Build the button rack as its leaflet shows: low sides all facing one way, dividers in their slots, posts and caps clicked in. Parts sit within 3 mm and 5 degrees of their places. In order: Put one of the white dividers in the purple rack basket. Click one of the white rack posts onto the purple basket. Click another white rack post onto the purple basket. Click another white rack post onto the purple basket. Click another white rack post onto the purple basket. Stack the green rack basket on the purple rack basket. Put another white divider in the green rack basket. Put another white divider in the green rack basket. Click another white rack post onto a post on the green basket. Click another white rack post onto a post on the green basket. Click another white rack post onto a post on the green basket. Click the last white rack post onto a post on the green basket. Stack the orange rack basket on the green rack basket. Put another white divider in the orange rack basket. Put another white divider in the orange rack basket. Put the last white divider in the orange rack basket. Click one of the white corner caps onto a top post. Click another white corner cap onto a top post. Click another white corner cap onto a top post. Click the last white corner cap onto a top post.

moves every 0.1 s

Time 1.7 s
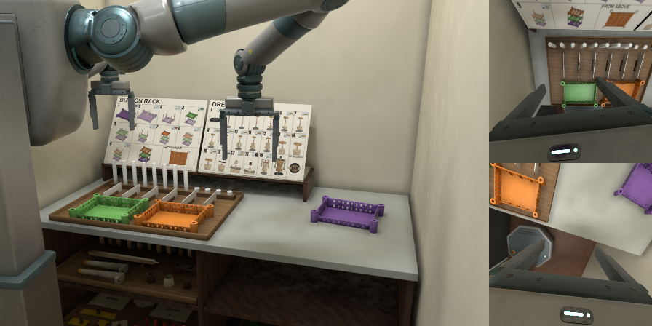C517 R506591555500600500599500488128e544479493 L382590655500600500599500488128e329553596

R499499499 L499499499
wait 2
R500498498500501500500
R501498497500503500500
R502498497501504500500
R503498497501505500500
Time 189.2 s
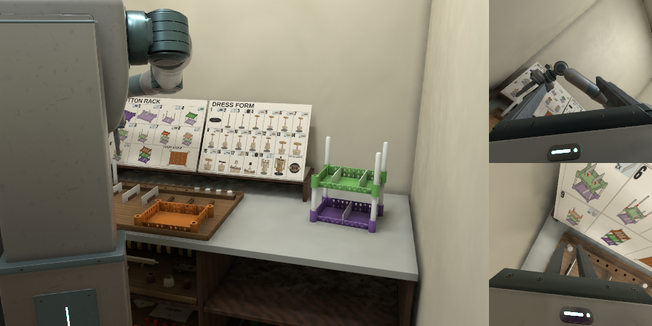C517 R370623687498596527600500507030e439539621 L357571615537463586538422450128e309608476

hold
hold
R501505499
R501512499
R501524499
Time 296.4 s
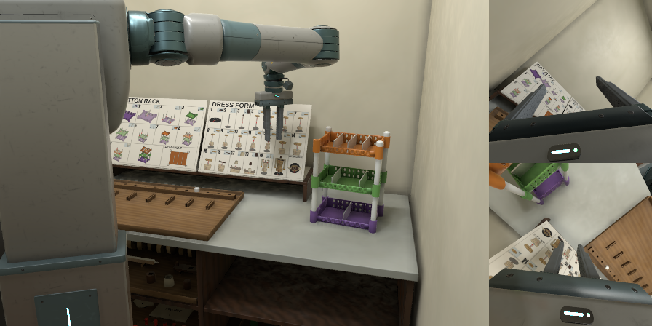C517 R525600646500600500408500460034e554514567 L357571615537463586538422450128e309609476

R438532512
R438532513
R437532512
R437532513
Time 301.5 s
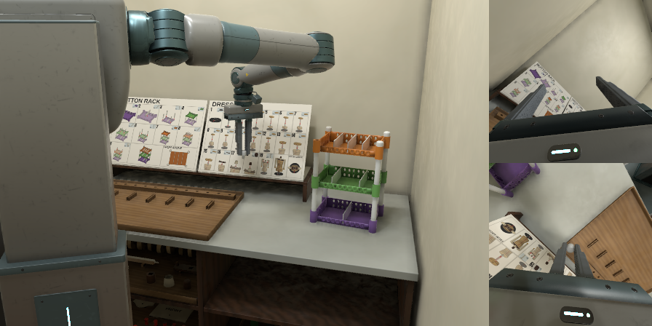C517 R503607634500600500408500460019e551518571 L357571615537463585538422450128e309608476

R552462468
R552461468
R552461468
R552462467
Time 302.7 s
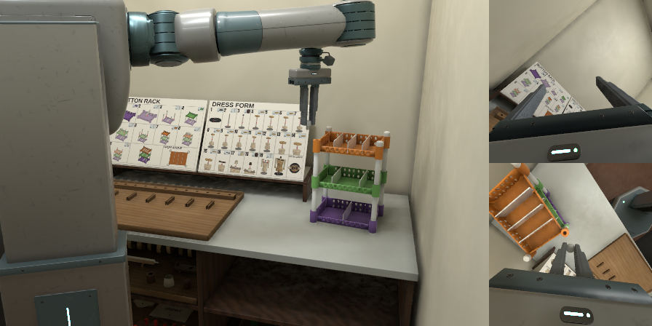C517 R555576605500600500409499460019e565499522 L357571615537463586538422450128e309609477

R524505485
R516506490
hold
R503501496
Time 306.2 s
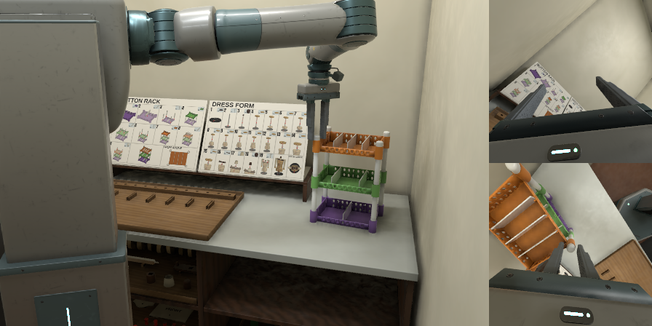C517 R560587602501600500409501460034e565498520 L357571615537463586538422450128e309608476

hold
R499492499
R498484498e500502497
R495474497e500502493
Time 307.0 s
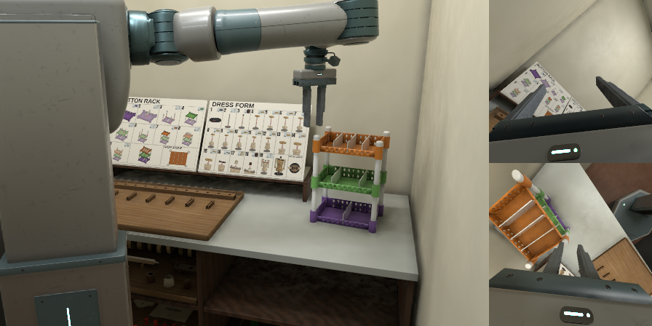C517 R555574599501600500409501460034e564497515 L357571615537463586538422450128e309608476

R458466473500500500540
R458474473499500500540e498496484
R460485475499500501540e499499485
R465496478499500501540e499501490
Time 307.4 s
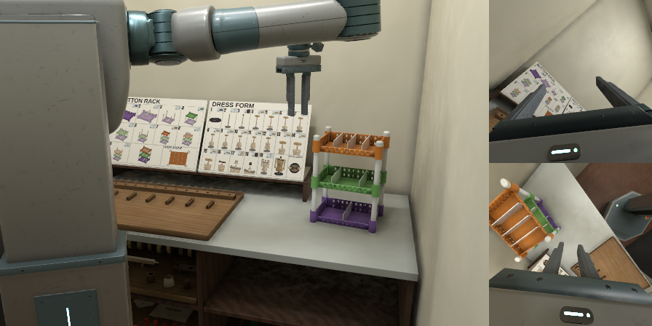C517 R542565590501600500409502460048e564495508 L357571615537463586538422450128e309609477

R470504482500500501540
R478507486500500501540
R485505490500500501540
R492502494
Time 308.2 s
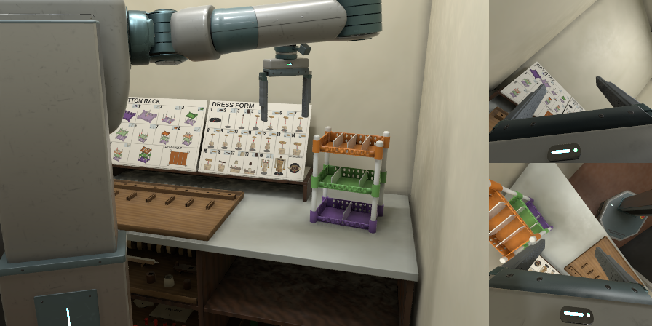C517 R533567585500600500409500460128e563495506 L357571615537463586538422450128e309608477

hold
hold
hold
hold
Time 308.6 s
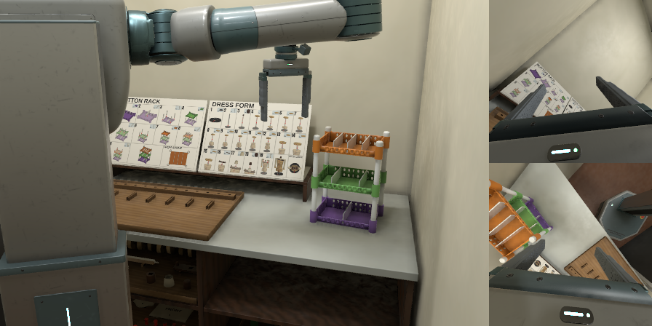C517 R533567585500600500409500460128e563495506 L357571615537463586538422450128e309608477

hold
hold
hold
hold
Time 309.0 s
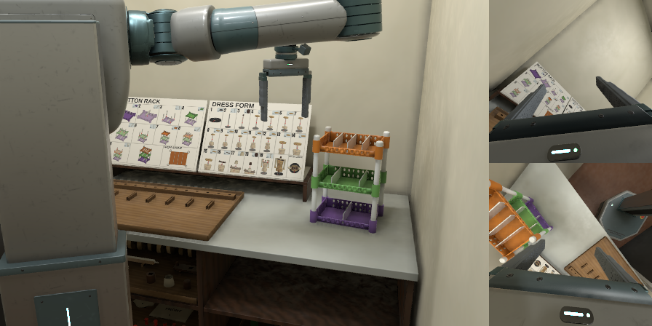C517 R533567585500600500409500460128e563495506 L357571615537463586538422450128e309608477

done
